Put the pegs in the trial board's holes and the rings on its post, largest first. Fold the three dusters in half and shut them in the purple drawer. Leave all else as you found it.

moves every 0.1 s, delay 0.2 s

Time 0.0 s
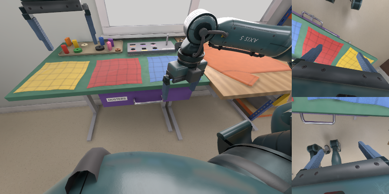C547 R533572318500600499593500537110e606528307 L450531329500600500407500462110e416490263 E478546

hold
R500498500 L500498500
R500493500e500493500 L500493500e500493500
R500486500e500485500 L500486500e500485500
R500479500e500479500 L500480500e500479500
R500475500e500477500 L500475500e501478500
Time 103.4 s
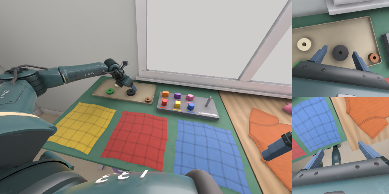C541 R591573265500600499591500458110e633530204 L478606389530587540579501439080e408547316 E524541

L501513498
L500513499
L500510500
L500506500
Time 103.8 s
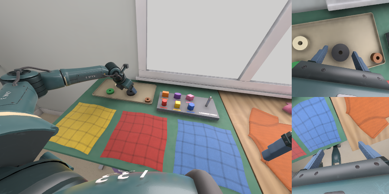C541 R591573265500600499591500458110e633530204 L478610389530587540579501439077e408548316 E524541

hold
hold
hold
L500501500
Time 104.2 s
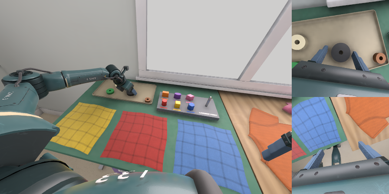C541 R591573265500600499591500458110e633530204 L478613389530587540579501439077e408549316 E524541

L500502500
L500503500
L500504500
L500505500
L500505500
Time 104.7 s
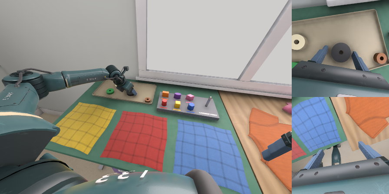C541 R591573265500600499591500458110e633530204 L478614389530587540579501439077e408550316 E524541

L500500500
hold
hold
hold
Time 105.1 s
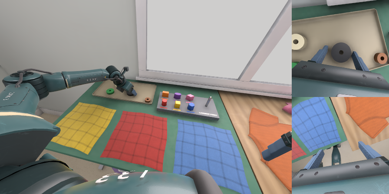C541 R591573265500600499591500458110e633530204 L478614389530587539579500439077e408550316 E524541

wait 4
L501499500
hold
hold
hold
L500500500500500500460
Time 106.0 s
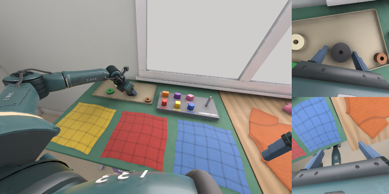C541 R591573265500600499591500458110e633530204 L478614389530587540579501439077e408550316 E524541

L499500500500500500460
L499500500500500500460
L500500500500500500460
L500500500500500500490
L500500500500500500490
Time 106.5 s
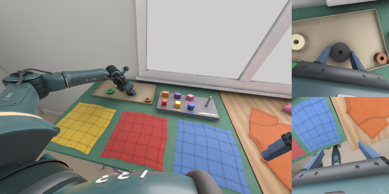C541 R591573265500600499591500458110e633530204 L478614389530587540579501439059e408550316 E524541

L500500500500500500490
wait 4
L500498500
L500495500
L501488500
L503482499
L508475497
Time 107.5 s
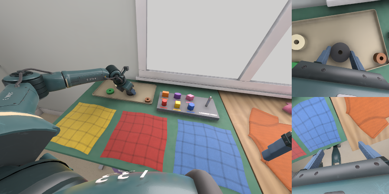C541 R591573265500600499591500458110e633530204 L478613389530587540579500439059e408549316 E524541

L514472495500501500500
L524474492
L533480489500502500500
L539485487500503500500
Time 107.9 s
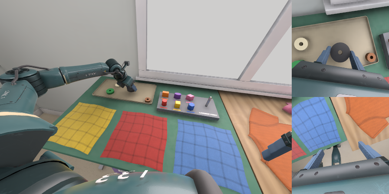C541 R591573265500600499591500458110e633530204 L481603388530587540579501439059e408547316 E524541

L542487486500503500500
L544488485500502500500
L545489484500502500500e527496513
L545490485500503500500e530495513
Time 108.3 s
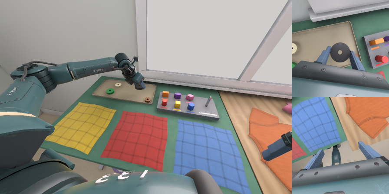C541 R591573265500600499591500458110e633530204 L496596382531587538577501436059e415546321 E524541

L545491485500503500500e531495512
L544493485500502500500
L545494484501502499500
L545494484501503499500
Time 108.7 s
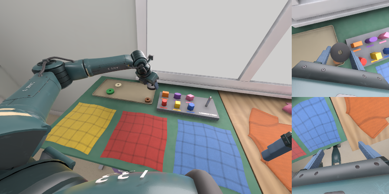C541 R591573265500600499591500458110e633530204 L515592376533587537574501433059e428544326 E524541

L546495484500503500500
L546495485500503500500
L546496485
L545496484500502499500
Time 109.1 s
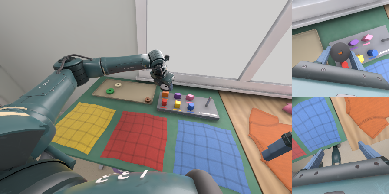C541 R591573265500600499591500458110e633530204 L534590369534587536572501431059e442544329 E524541

L545496484500503499500
L545495485500503500500
L545496485500502500500
L546497485501502500500
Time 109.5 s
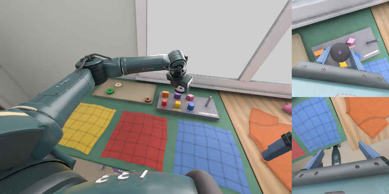C541 R591573265500600499591500458110e633530204 L553588362536587535570500428059e459543329 E524541

L546499486501502500500
L544501488
L540503490
L534503492500500499500
